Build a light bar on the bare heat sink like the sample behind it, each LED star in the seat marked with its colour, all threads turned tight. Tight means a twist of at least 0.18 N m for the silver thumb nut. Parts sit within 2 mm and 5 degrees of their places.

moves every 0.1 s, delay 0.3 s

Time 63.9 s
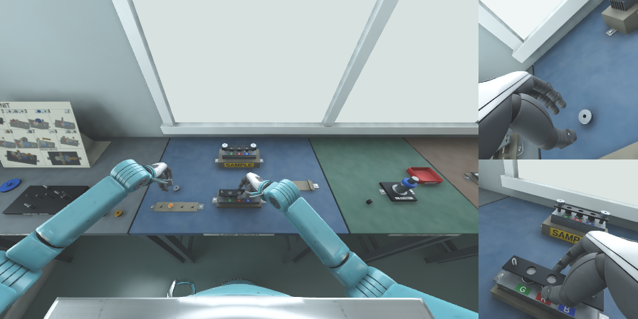C548 R505635330447585500500500600017t515524625i515567626m507545562e576609250 L431634339500600500515500401036t515479624i524428625m506428625e393589254 E500548

Rt500494500i500508500m500499505
Rt500496500i500506500m500499506
Rt500498500
Rm499500506
Rm499500506
hold
R500494500m500500502
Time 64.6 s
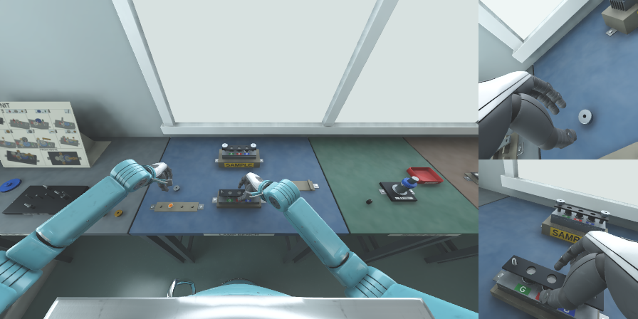C548 R505636330447585500500500600026t515519625i515574626m507544568e576609250 L431634339500600500515500401036t515479624i524428625m506428625e393589254 E500548

R500484499m500500501
R510479496500499497500
R526481491500498492500m500500501
R540487487500497489500
R547494484500496487500
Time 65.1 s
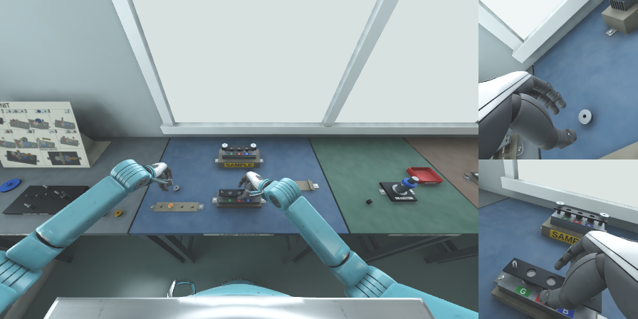C548 R505632330447585500500500600026t515519625i515575626m506544573e576609250 L431634339500600500515500401036t515479624i524428625m506428625e393589254 E500548

R549501483501496486500
R549506482501496485500
R550509482501496485500e541484486
R550510483501495485500e541480484
R549510483501495486500 L500500500
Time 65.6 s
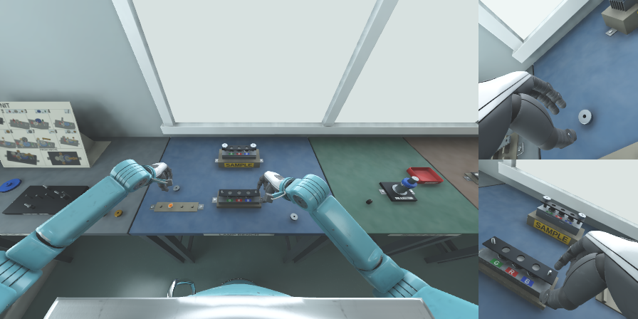C548 R528628322468595499494499600026t515519625i515575626m506544574e595604246 L431634339500600500515500401036t515479624i524428625m506428625e393589254 E500548

R548509483501496486500
R540508485501497488500
R529506490501498491500
R516504494
R507502498500500498500
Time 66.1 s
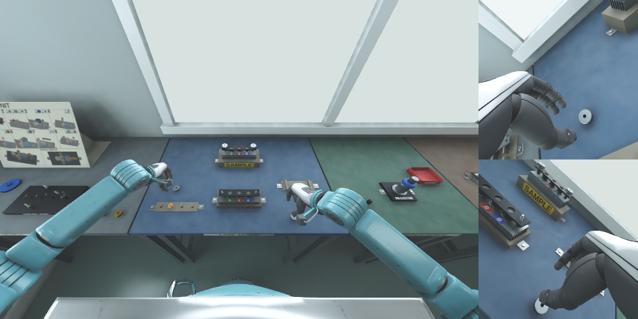C548 R553633313492600499486500599026t515519625i515575626m506544574e612595238 L431634339500600500515500401036t515479624i524428625m506428625e393589254 E500548

hold
hold
Ri500499499
Rt500499500i500502500m500500501
Rt500492501i501510501m499500512
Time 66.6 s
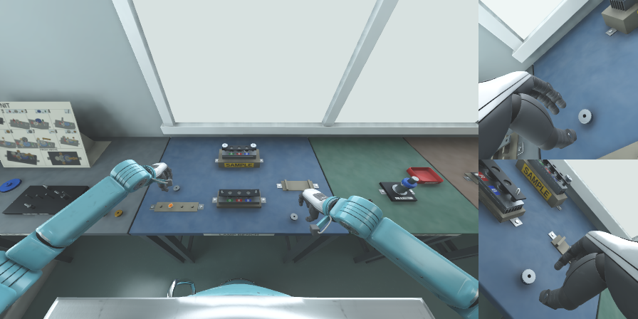C548 R562634310500600500484500599026t515519625i515575626m506544574e617591234 L431634339500600500515500401036t515479624i524428625m506428625e393589254 E500548

Rt500481501i503521501m498516537
Rt500473499i506523500m498546548
Rt500476497i505518498m500559537
Ri506512497m502543515
Rm502524501
Rm501510499
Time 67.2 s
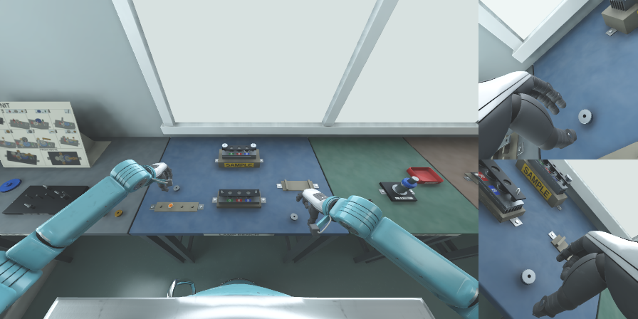C548 R562634310500600500484500599082t515494625i520600626m504581624e617591234 L431634339500600500515500401036t515479624i524428625m506428625e393589254 E500548

Rm500506500
hold
hold
hold
hold
hold
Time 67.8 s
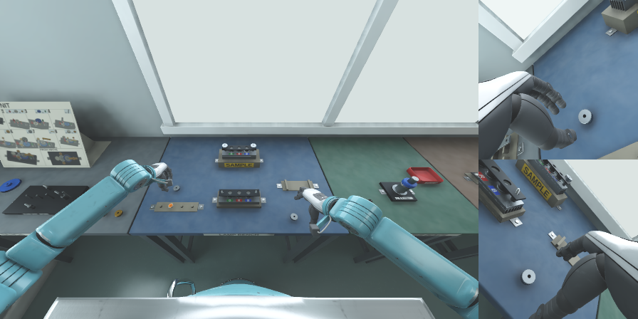C548 R562634310500600500484500599096t515488623i524601626m506606625e617591234 L431634339500600500515500401036t515479624i524428625m506428625e393589254 E500548

R496504500t500509502i500499500m500496501
R492509499t500514502i500494500m500490501
R491512499t500516501i500492499m500488500
R491512499t500512500m500489500
R492512499t500510500i500493499m500489500
R493511499t500512500i500489500m500488500
R495511500t500514500i500487500m500488500
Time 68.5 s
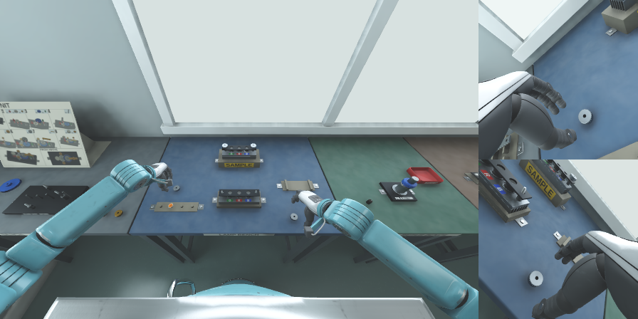C548 R559638310500600500484500599077t515502625i523593626m506596626e615593234 L431634339500600500515500401036t515479624i524428625m506428625e393589254 E500548

R497511500t500511500i500488500m501488500
R499510500t500503500
R500508500t500502499i500498500m500498499
R500505500t500499500i500498500m500498500
Rt500499500i500499500m500499500
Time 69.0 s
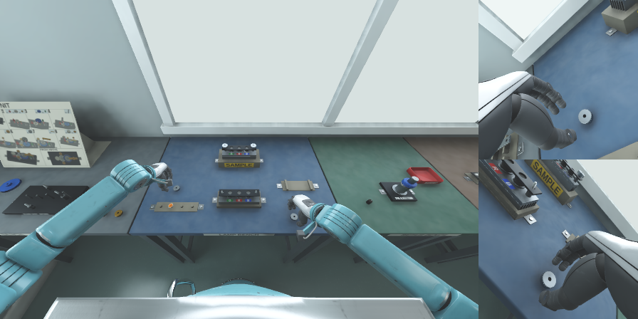C548 R556645310500600500484500599043t515519625i523577625m507577626e611596233 L431634339500600500515500401036t515479624i524428625m506428625e393589254 E500548

Rt500503500i500497500m500496500
Rt500502500m500498500
Ri500499500
Rt500501500i500498500m500498500
Rt500504500i500495500m500495500
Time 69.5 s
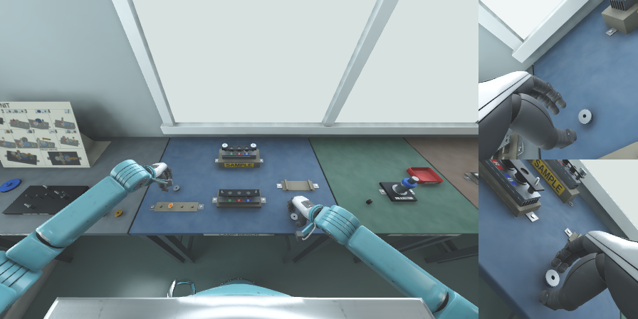C548 R556646310500600500484500599040t515519624i523575625m507574625e611597232 L431634339500600500515500401036t515479624i524428625m506428625e393589254 E500548

Rm500495500
Rt500504500i500495500m500495500
Rt500504500i500495500m500495500
Rt500504500i500495500m500495500
Rt500504500i500495500m500495500
Rt500504500i500495500m500495500
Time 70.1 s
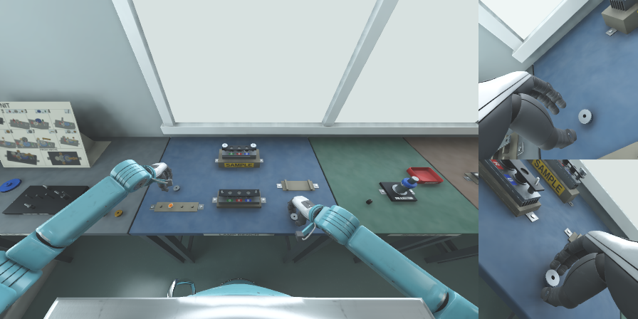C548 R556646310500600500484500599029t515524624i523568625m506568625e611597232 L431634339500600500515500401036t515479624i524428625m506428625e393589254 E500548

Rt500502500i500497500m500495500
Rt500499500i501500500m500494500
Rt500504499i500498499m500499499
Rt501509498i500496499m500498498
R499498500t501511498
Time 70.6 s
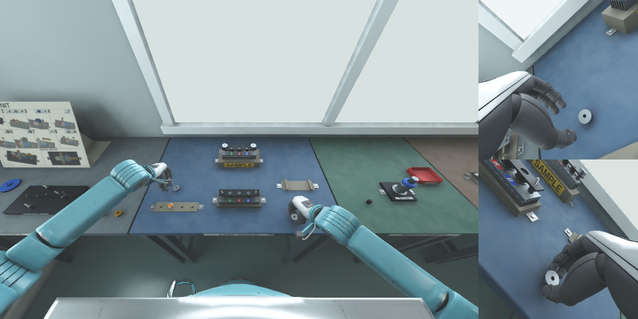C548 R556646310500600500484500599021t515527625i524563626m507562626e611597232 L431634339500600500515500401036t515479624i524428625m506428625e393589254 E500548

R497490501t500508498
R493481504500499500500t500508498i499495499
R478476512500498500500
R463476520500497500500m499496498
R455477525500496500500
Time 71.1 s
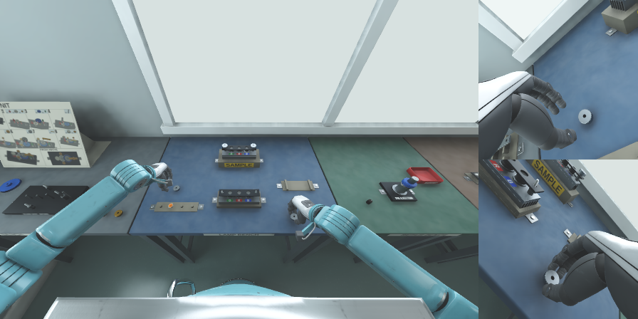C548 R555643310500600500484500599019t515528624i524563626m507562625e610597234 L431634339500600500515500401036t515479624i524428625m506428625e393589254 E500548

R453478526500496500500t501508498i499495498m500496499
R453478525500496500500
R454480524500496500500t501509498e462501541
R463489520500496500500
R475498514
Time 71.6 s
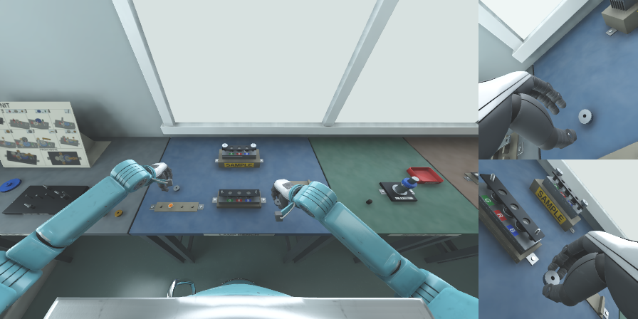C548 R537632320500600500479500598019t515528624i524563626m506561625e596603250 L431634339500600500515500401036t515479624i524428625m506428625e393589254 E500548

R487501507
hold
hold
Rt501510497
hold
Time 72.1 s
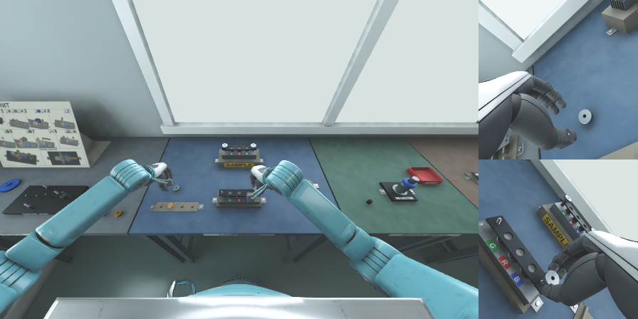C548 R520627329501600500474501597019t515528624i524563625m507561625e581603264 L431634339500600500515500401036t515479624i524428625m506428625e393589254 E500548

Ri499494498m499496498
R500502500t501510498m499495498
R501506502
R501507502
R500506501
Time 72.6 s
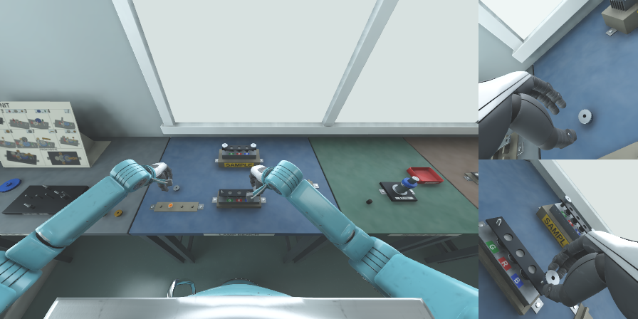C548 R520627329500600500474500597019t515528624i524563625m506561625e581603263 L431634339500600500515500401036t515479624i524428625m506428625e393589254 E500548

R500504500
hold
hold
hold
R500502500 L503504501
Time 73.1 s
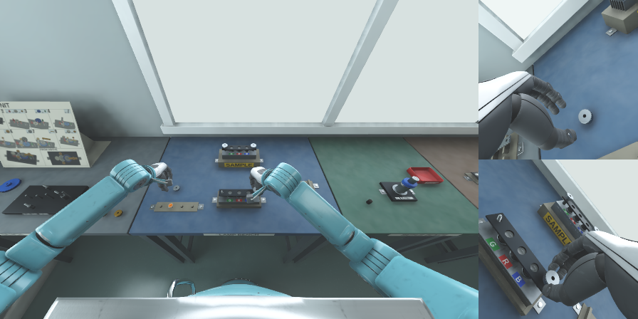C548 R521630330500600500474500597018t515528624i524562625m506561625e582603263 L431634339500600500515500401036t515479624i524428625m506428625e393589254 E500548

R500504500 L507509503
R500504500500502500500 L510515505
R500503500500505500500 L511518505
R500501500500511500500 L508518504
R500501500500515500500 L505516503
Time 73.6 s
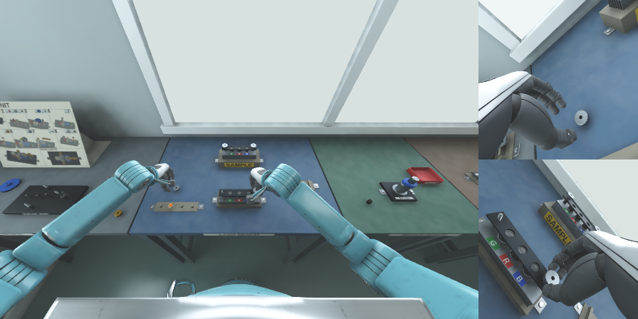C548 R521631330500600500474500597018t515528624i524563625m506561625e582603262 L433637340500600500515500401036t515479624i524428625m506428625e395590254 E500548

R500501500500514500500 L503513501
R500501500500510500500 L501509500
R500501500500506500500
hold
hold
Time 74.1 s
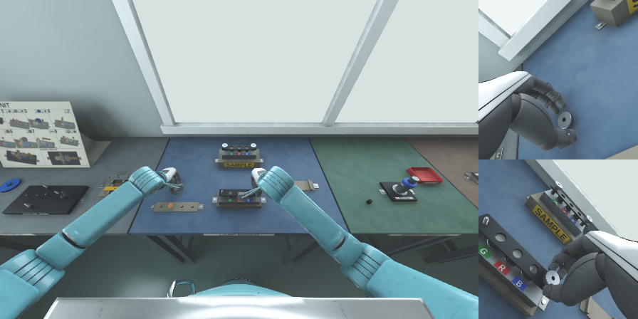C548 R521631330500600500496500600018t515528624i524562625m506561625e576605261 L436645342500600500515500401036t515479624i524428625m506428625e400594255 E500548

Rt501508498i499496499m500497499 Lt500497500i500503500m500503500
Rt500503500i500499500m500499500 Lt500495500i500505500m500505500
Rt500499500i500501500m500501500 Lt500495500m500505500
Rt500499500i500501500m500501500 Lt500496500i500505500m500505500
Rt500498500i500502500m500502500 Lt500496500i500505500m500505500
Rt500498500i500503500m500503500 Lt500496500i500505500m500505500
